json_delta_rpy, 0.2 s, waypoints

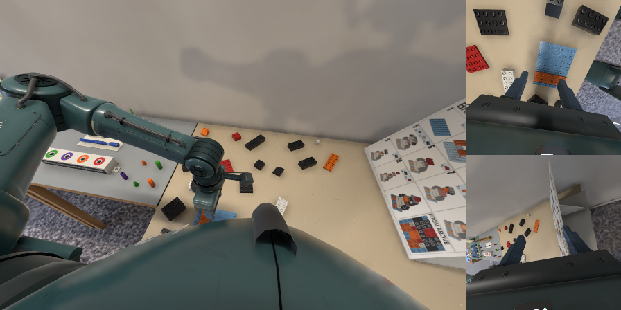R 521 -590 325, 48 44 -76, -1 -87 -50, 75. L 303 101 93, 0 0 -100, -100 5 0, 60. Base. Head 10 50. Camera 105 13 559, 64 11 -76, 17 -99 0

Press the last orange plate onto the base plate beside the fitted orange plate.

{"right": {"position": {"x": 30.6, "y": 29.6, "z": 34.6}, "rotation": {"roll": -0.1, "pitch": 0.1, "yaw": 0.0}, "grip": 1.00}, "left": {"position": {"x": 51.8, "y": -15.1, "z": -0.1}, "rotation": {"roll": -3.1, "pitch": 0.3, "yaw": 6.4}, "grip": 0.44}, "base": {"forward": -0.1, "left": 0.0, "turn_left": 0.0}}
